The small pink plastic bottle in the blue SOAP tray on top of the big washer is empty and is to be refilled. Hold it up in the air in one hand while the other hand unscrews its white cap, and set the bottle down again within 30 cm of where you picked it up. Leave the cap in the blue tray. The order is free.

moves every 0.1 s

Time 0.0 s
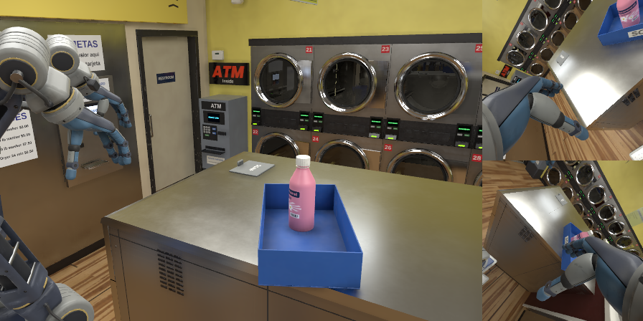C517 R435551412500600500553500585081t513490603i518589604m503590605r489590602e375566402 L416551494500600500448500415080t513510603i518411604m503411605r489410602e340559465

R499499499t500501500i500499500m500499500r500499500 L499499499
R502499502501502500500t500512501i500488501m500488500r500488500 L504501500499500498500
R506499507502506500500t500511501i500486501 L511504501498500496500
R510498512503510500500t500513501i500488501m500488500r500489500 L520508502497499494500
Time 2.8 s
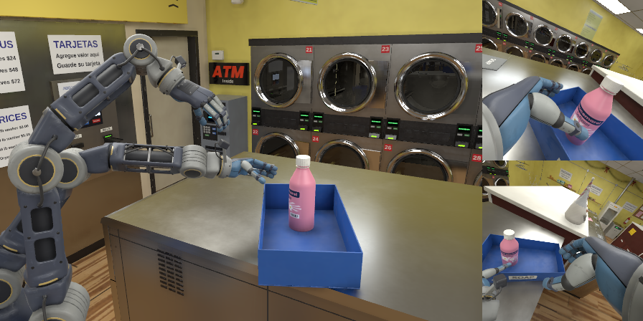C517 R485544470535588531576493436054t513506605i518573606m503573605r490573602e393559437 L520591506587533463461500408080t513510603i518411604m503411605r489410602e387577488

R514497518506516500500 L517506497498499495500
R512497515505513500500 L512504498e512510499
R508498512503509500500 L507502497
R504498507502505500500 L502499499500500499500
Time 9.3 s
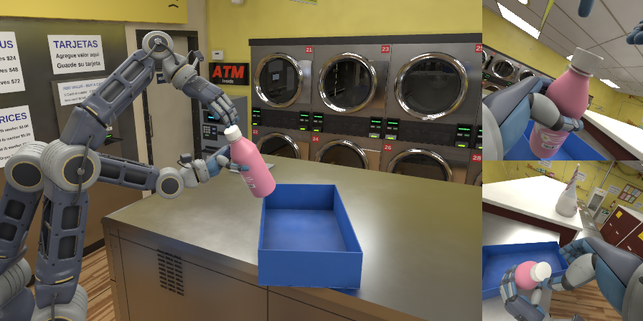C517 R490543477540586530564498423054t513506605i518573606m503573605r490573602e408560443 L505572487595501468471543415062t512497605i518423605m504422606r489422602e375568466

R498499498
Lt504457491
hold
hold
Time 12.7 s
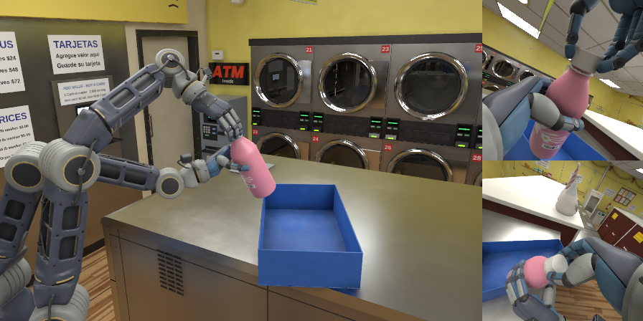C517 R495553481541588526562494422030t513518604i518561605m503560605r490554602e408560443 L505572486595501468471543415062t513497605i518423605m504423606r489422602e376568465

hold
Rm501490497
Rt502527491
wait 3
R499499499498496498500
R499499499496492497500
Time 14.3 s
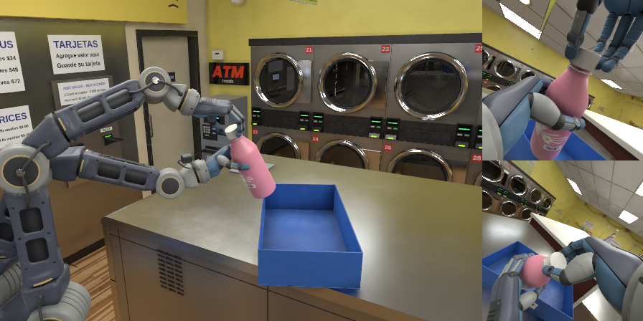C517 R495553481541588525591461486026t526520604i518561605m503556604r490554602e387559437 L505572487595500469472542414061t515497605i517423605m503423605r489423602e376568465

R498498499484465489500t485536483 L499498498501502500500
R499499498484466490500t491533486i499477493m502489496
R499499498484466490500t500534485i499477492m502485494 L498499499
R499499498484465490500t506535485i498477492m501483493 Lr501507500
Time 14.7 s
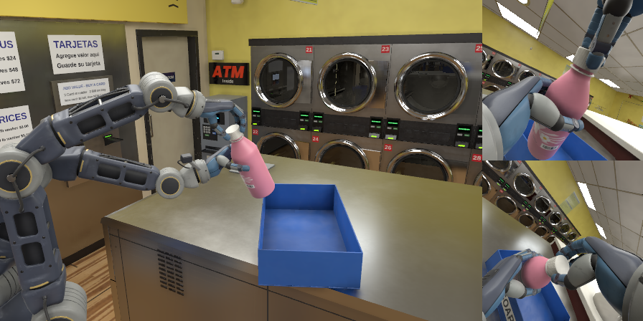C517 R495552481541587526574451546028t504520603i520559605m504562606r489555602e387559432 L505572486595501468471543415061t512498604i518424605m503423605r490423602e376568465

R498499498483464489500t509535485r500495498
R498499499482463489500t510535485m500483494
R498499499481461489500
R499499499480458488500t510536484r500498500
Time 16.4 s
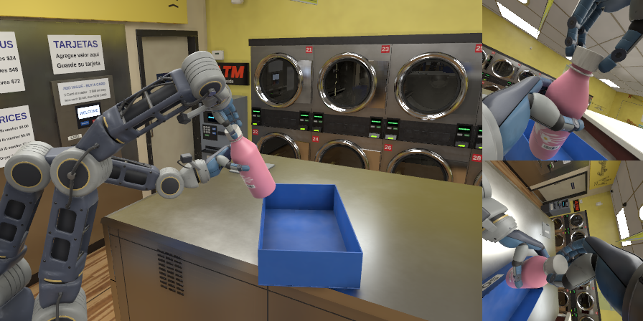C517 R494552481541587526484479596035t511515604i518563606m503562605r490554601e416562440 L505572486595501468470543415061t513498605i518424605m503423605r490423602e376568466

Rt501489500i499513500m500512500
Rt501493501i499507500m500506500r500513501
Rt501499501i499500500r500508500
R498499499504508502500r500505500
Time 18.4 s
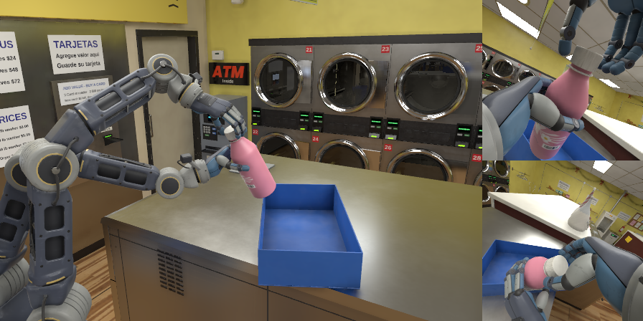C517 R495552482541587527578482439051t513508605i517571606m503571605r490571602e401559440 L505572486595501468471543415061t513498604i518424605m503423605r490423602e376568466

R498500498509519506500
R498500499503507502500
hold
R499499499500500500500
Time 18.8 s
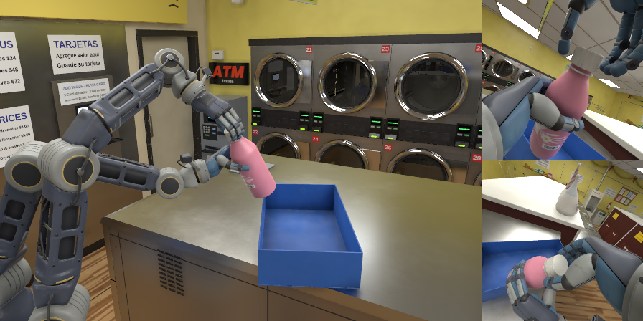C517 R494552481541587526562494422051t513508605i517571606m503571605r490571602e408560442 L505572486595501468471543415061t513498604i518424605m503423605r490423602e375568466

R499499499
Rt500505500i500497500m500495500r500495500
Rt500512500i500490500m500488500r500488500
Rm500488500r500488500
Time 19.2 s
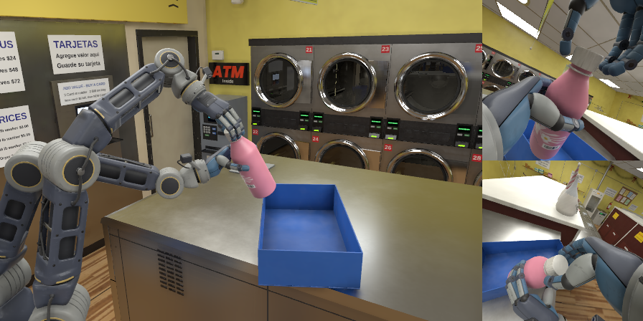C517 R495552481541587527562495422043t513512605i517567606m503567606r490566602e408560442 L505572486595501468471543415061t513498604i518424605m503423605r490423602e376568466

Rt500511500i500488500m500488500r500488500
Rt500501500m500499500r500495500
Rt500506499i500495499m500498499r500496500
Rt502523493i500488496m500494497
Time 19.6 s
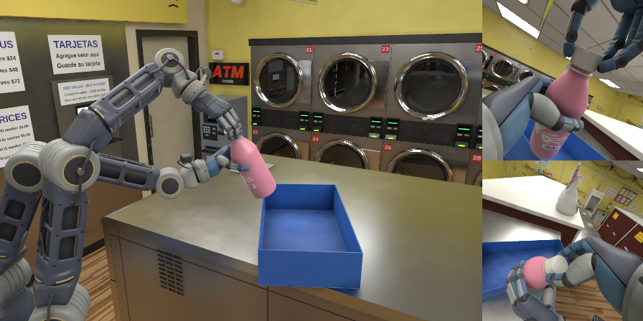C517 R495552481541587526562495422033t513515605i517560606m503561606r490556602e408560442 L505572486595501468471543415061t513498604i517424605m503423605r490423602e376568466

Rt504538485i500481493m500489496
R499499499499499500500t504540481i499477491m501487495
R499499499495489497500t504540482i499474491m501485495r500498500
R498498499490477493500i499474490m501484494
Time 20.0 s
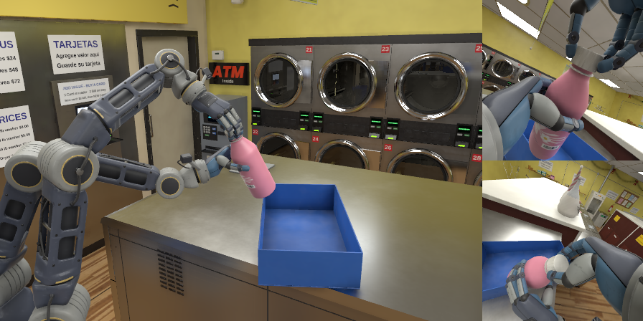C517 R495552482540588526567491426029t514519604i517561606m503561605r490554602e406560442 L505572486595501468471543415061t512498604i518424605m503423605r490422602e376568466

R497498499485466489500t503538482i500473490
R497499500481459488500
R497499499481459487500 Lr499507500
R498498498483463488500
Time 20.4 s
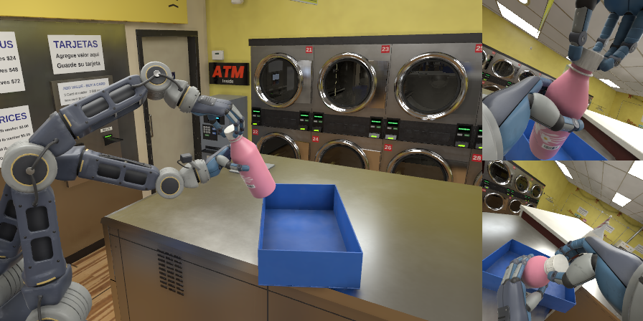C517 R494552482540588526591465477028t511519604i522559606m504561605r490553602e388559438 L505572486595501468471543415061t513498604i517424605m503423605r489422602e376568466

R499498498484465488500
R499498498484466489500t507539481 L499499499
R498498498484467489500
R498498499485467490500
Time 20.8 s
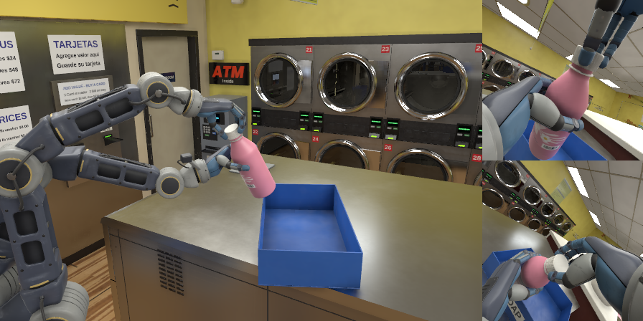C517 R494552481541588526582452532028t511519604i523559606m504561605r490553602e386559433 L505571486595501468471543415061t513498604i517424605m503423605r489423602e376568466

R498498499484466490500t508538481
R498498499483464489500
R498498498483462488500
R498498498481457487500
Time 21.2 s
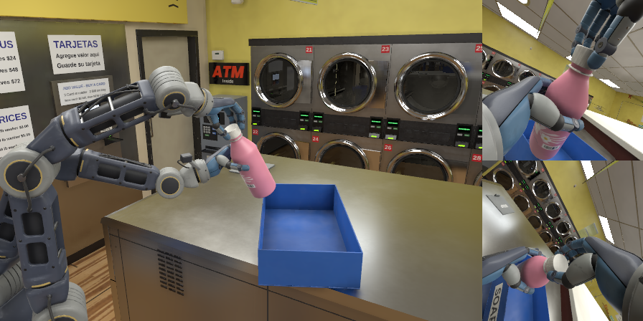C517 R494552481541588526546456578028t513519604i523559606m504560605r490553602e395558433 L505571486595501468471543415061t513498604i517424605m503423605r489423602e376568466

R497498499479455486500
R497499499482461487500
R498499498487471491500t507539481i494474489
R497496497493484496500
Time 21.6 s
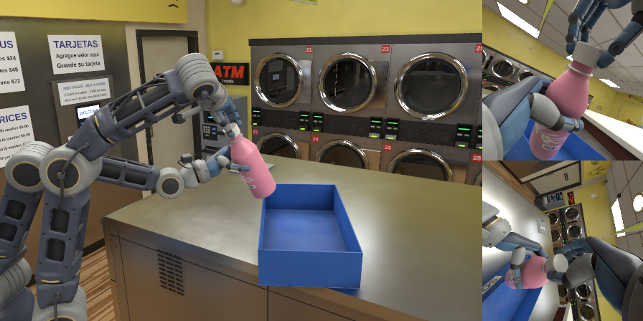C517 R494552481542587526489476597028t514519604i522559606m504560605r490553602e413561439 L505572487595501468471543415061t513498604i517424605m503423605r489423602e376568466

R496494497
hold
Rt502539481i499474490m501486495
Lr501508500
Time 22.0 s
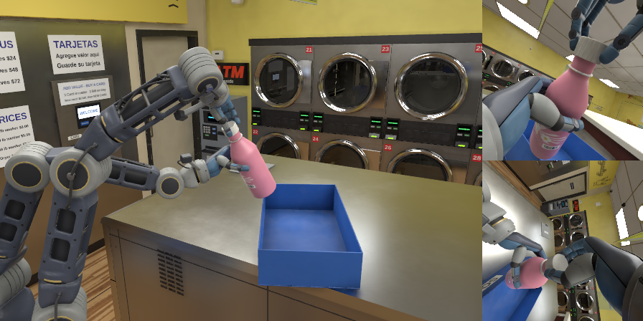C517 R493550481541587526484478596028t519519604i516560605m503558605r490553602e416562439 L505572486595501468471543415061t512498604i517424605m503423605r489423602e376568466

hold
R497497498t498539482i503475492
R494490496
R493486492500501500500t495539482i503474491 L501498501499500500500e503502497
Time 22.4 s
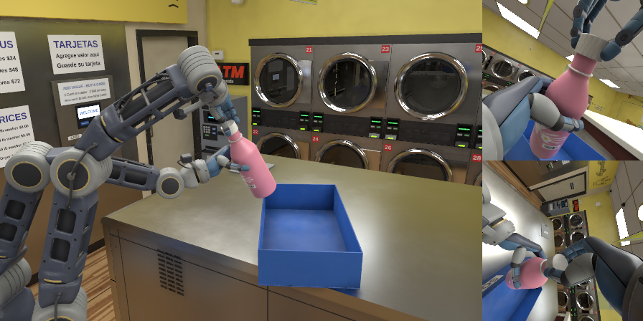C517 R493550480541587526484478596028t521519604i515560605m502558605r490553602e417562439 L505572486595501468471543415061t512498604i517424605m503423605r489423602e376568466

R498489483500504502500 L509498509497500502500
R506499475499507506500t496538482 L518497515495501505500
R517517473499510509500 L523495518494502507500
R524533474499512510500 L524494516493502508500
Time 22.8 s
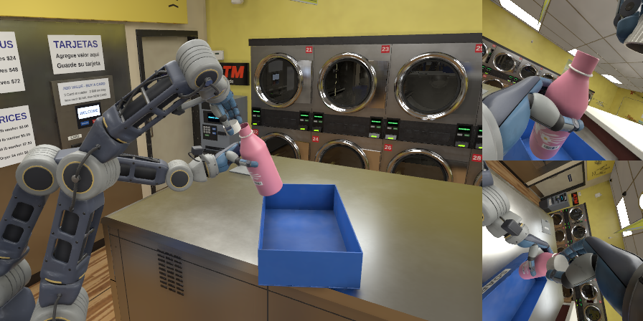C517 R495550471536591522495479598029t515519604i515561606m502560606r490553602e420563438 L512571492594505466467535413061t512498604i517424605m503423605r489423602e382571468

R526540478499513511500 L522496513493501509500
R527542482498512511500 L519500509494500509500
R527544486497512510500 L516504506494500509500
R525546489497511510500t500538482i502473490m502484494 L515507503495500509500
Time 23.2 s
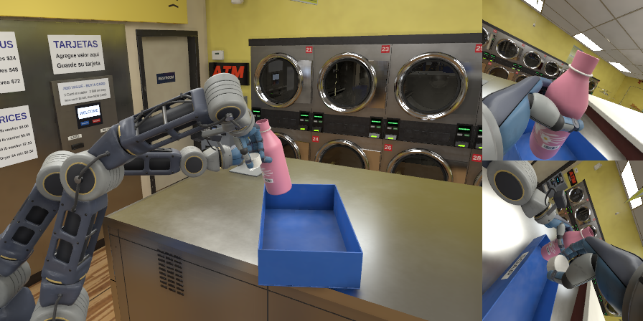C517 R507568463524596514517482597029t514519604i515561606m502560606r490553602e423564438 L522572497592514464462522410061t512498604i517424605m503423605r489423602e390576471

R524547493498511509500 L513509501496500509500
R523547494498510509500 L512513498496500508500
R521548496497509509500 L510516496496499507500
R519549497498509508500t505538483r501493498 L509520495497499507500
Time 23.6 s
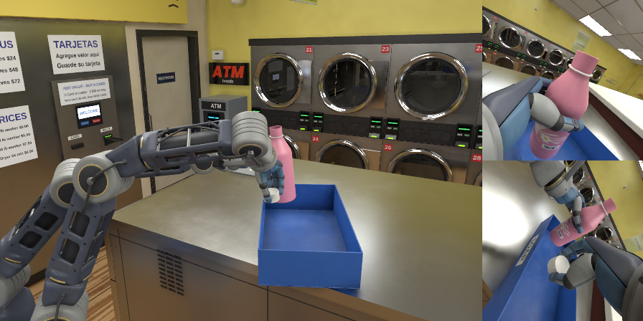C517 R517589461512599508533489594029t508519604i516560605m504561606r489554602e428566440 L528578496590523464460511409061t512498604i517424605m503423605r489423602e396582471

R517551499498508507500 L507523495498499506500
R514550500498506505500 L505527495498499506500
R510546501498505504500t507539483i501475491 L503527495499499504500
R506541500499503503500t507539482r500496498 L502526495499500503500
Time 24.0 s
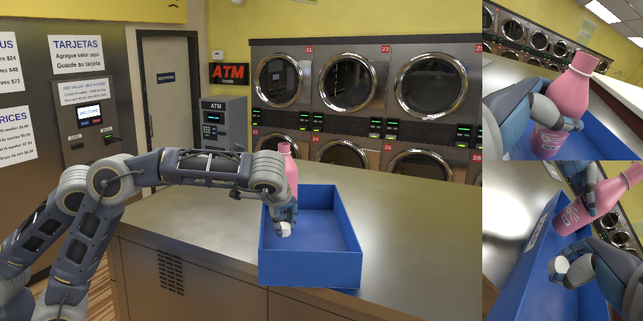C517 R524611460504600504543495590029t509518604i516559605m504561606r490552602e433568442 L531590495588530464461505408061t512498604i517424605m503423605r489423602e400585468

R502532500 L500522497
R500524500500501500500 L499517499
R499514500t508540482 L498511499
R498507499 L498507499
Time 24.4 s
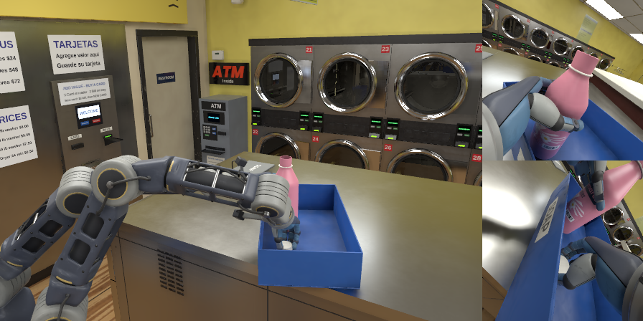C517 R525623461502600504544495589029t509518604i518559606m504561606r489551601e435569443 L531598494588531464461504408061t512498604i517424605m503423605r489423602e400586468

R498503499 L498503500
L498501499
R499500500
Rt508540482r500498500
